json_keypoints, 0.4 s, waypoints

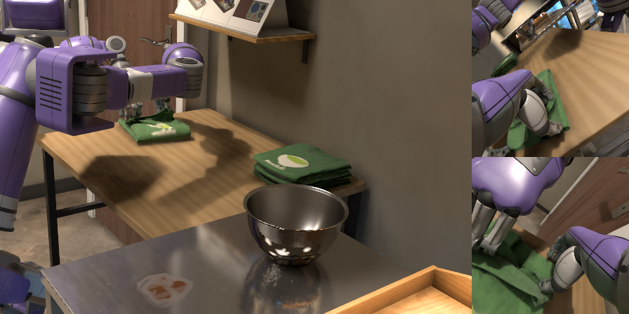R 643 67 41, 2 -10 -99, 46 88 -8, 47, tips 15 16 124, 21 78 125, 4 77 125, -12 78 121. L 532 131 40, -4 -8 -100, 42 90 -8, 47, tips 15 -16 124, 21 -78 125, 4 -78 125, -13 -78 122. Base. Camera -787 -1171 628, 78 51 -36, 57 -82 5
{"right": {"points": [640.8, 79.2, 160.3, 627.9, 37.6, 43.6, 658.8, 96.6, 38.3], "thumb": [15.1, 15.7, 124.2], "index": [20.7, 77.7, 125.1], "middle": [4.1, 77.4, 124.9], "ring": [-12.4, 77.6, 121.3]}, "left": {"points": [536.6, 140.2, 160.0, 546.4, 161.0, 37.6, 518.2, 100.9, 43.2], "thumb": [14.8, -15.9, 124.5], "index": [20.9, -77.5, 125.1], "middle": [4.0, -77.6, 125.3], "ring": [-12.9, -78.1, 121.5]}, "base": [0.0, 0.0, 0.000]}

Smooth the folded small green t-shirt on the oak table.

{"right": {"points": [666.1, 121.1, 155.0, 654.8, 89.7, 34.9, 685.7, 149.3, 35.2], "thumb": [15.1, 15.8, 124.2], "index": [20.6, 77.6, 125.0], "middle": [4.0, 77.3, 124.8], "ring": [-12.4, 77.7, 121.3]}, "left": {"points": [559.5, 182.6, 155.0, 573.4, 212.7, 34.8, 544.9, 152.0, 35.1], "thumb": [14.7, -16.0, 124.5], "index": [21.0, -77.6, 125.1], "middle": [4.0, -77.7, 125.4], "ring": [-12.8, -78.2, 121.5]}, "base": [-0.1, -0.1, 0.000]}
